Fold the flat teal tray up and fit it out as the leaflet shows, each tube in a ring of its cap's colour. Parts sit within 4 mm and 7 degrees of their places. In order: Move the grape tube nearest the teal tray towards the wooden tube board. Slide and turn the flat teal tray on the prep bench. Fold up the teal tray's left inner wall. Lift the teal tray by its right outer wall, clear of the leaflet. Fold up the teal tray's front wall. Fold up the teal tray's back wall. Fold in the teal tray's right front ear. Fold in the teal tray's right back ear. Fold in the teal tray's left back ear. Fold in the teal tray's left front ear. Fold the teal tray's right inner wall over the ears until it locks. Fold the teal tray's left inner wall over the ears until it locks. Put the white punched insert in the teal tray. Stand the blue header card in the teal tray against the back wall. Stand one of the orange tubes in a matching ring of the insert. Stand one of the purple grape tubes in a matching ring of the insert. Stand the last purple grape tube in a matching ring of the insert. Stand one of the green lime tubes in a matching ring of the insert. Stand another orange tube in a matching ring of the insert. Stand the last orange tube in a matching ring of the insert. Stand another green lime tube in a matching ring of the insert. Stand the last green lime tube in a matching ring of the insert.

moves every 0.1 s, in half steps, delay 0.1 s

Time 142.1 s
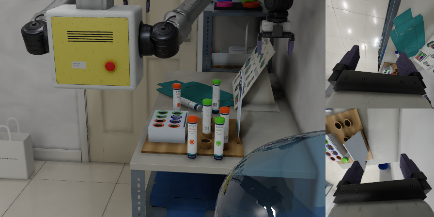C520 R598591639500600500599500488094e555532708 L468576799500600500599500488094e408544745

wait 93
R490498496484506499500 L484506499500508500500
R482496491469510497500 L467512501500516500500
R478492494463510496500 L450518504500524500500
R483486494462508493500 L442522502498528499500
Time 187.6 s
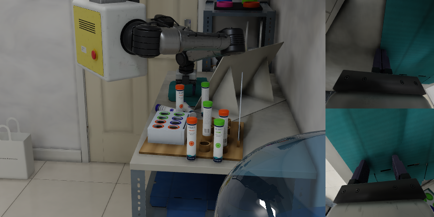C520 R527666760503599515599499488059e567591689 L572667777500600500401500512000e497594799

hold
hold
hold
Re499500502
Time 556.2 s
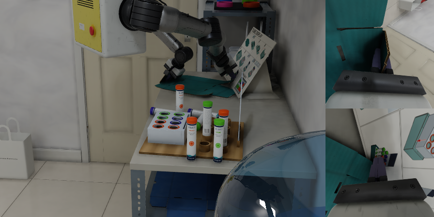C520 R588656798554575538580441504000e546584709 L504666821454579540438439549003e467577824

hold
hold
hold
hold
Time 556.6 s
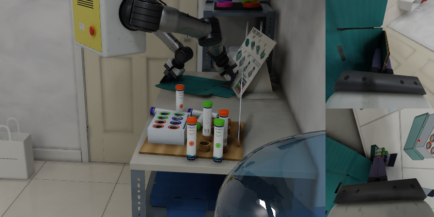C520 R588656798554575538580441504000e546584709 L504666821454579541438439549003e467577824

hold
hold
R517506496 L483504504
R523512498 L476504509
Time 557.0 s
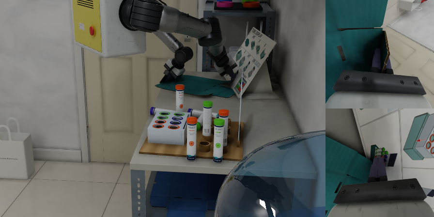C520 R588656798554575538580441504000e546585710 L504666821454579541438439549003e467576824

R529516495 L466506505499500506500
R532520489 L458508493499498506500
L449510476499494509500
R532520480 L442510464500488512500
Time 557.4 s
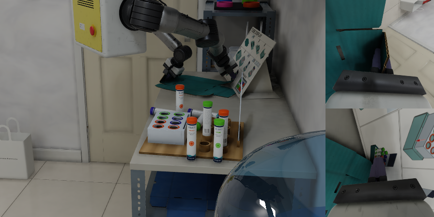C520 R589657800553575539581441504000e543587711 L503665820456581538435442548003e464576825

L439510455502488513500
L437512454500486514500
L439512458498488515500e496510500
L442512464498490515500
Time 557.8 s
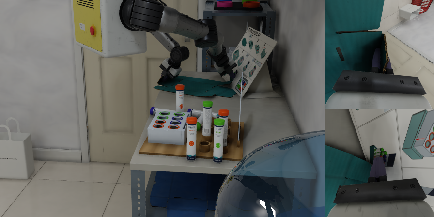C520 R588657801552575540581441504000e543586712 L498665811453582534430442541003e463577826

L448512477500494514500
hold
hold
hold
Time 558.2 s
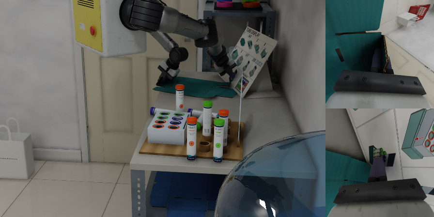C520 R587657801552576539581442504000e543586712 L496665807451582531428443539004e463577825

hold
hold
hold
R536518473 L456512484500498514500
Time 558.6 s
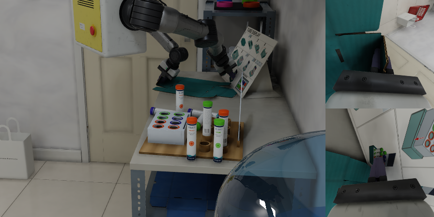C520 R588657801552575540581442504000e543587712 L496665807451582531428442539004e463577825

R533516473 L449512468500492514500
L447512456502490513500
L447512453502488513500
L446512450500488514500
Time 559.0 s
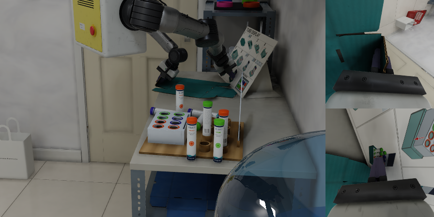C520 R587657800552576539581442504000e543586711 L494665800449582528426442534004e463579825

L447512448500488514500
R540516478 L448512447500486514500
L447512446500486514500
L449512445500486514500
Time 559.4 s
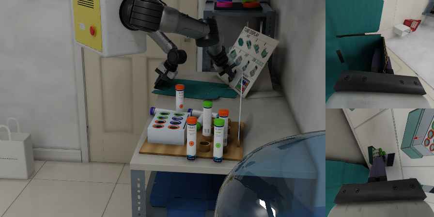C520 R586657800552576539582442504000e544586711 L492665791447582522423443527004e464582824

L449512445500488514500
R497502498500500500500 L496502502500502500500
hold
L496500514
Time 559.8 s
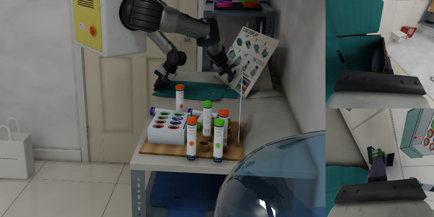C520 R586656799552577538582443504000e544585711 L491665787448583520421444525003e464582824

R502502501
hold
hold
hold
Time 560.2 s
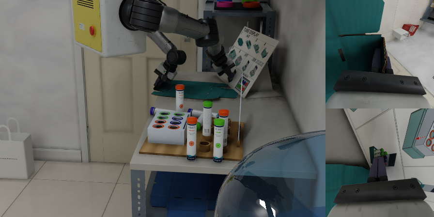C520 R585657800552576539582443504000e544585711 L491665787447583520421444525003e464582824

hold
hold
hold
hold
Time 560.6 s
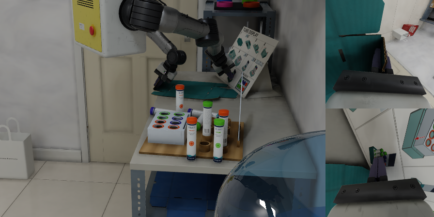C520 R585657800552576539582443504000e544585711 L491665787447582520421444525003e464582824

hold
hold
hold
R508504491 L494502499501498503510
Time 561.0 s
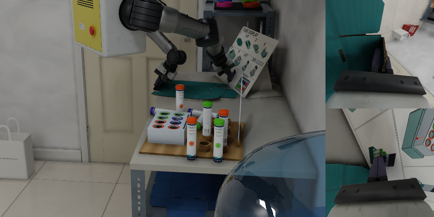C520 R585657800552576539582443504000e544585711 L491665788447583520421444525003e464582824

R509508485499500497500 L496502500
R512510481499498497500
R508512484499498497500 L496502500
R506512487 L502502513
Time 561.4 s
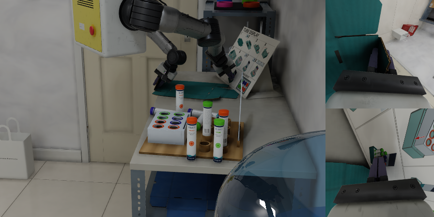C520 R586657799552575540581441505000e547585709 L491665788447582519422443526014e464582824

L505504529
R503510492 L508504540
L509502543
L511502540
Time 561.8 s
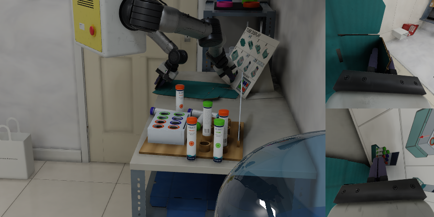C520 R586658797553575539580441505000e547585708 L493665794446582519422443525014e463581825

L512502533
L507502519
hold
L499502502
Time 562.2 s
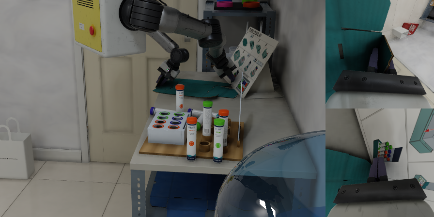C520 R587658797553575539581441505000e547585708 L495665800446582519422443525013e462581825

L499502502500500500493
L497502501500500500493
L498502499502500501493
hold
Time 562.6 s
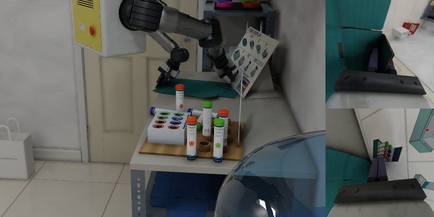C520 R587658797553575539581441505000e547585708 L495665800446582519422443525008e462581825

hold
hold
hold
hold
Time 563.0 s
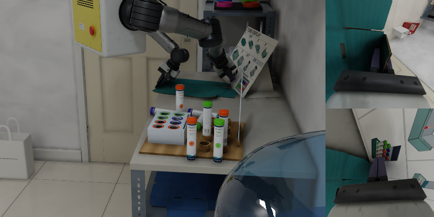C520 R586658797553575539581441505000e547585708 L495665800446582520422443526006e462581825

hold
hold
hold
L497500501501498498490
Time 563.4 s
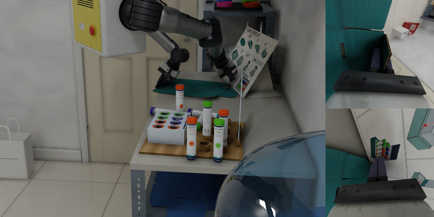C520 R586658797553575539581441505000e547585708 L495665800446582520422443526006e462581825

hold
L499500502502498501500
L499502502
hold
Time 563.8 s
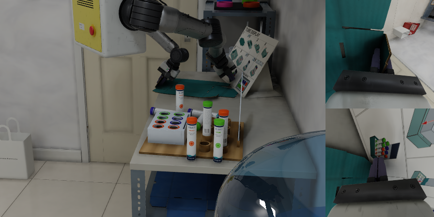C520 R586658797553575539581441505000e547585708 L495665800446582520423443527005e462581825

hold
hold
hold
hold
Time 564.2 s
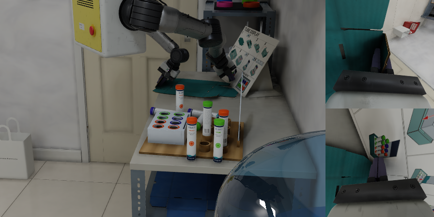C520 R586658797553575539581441505000e547585708 L495665800446582520423443528004e462581825

R507504497 L485500498
R509506496 L473500490503492499500
R510510492 L469500471502488501500e491500504
R516512489 L466502456502484501500
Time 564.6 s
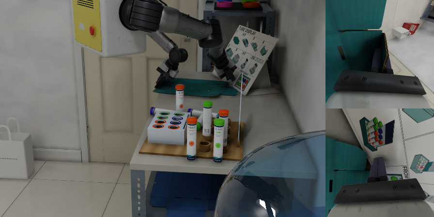C520 R587659797552576540581441505000e547586708 L493665798447583518421444524003e460581826

R522510488 L468504445502482504500
L464506440503478507500
R526510488 L461508438502478508500
L457508436504478509500
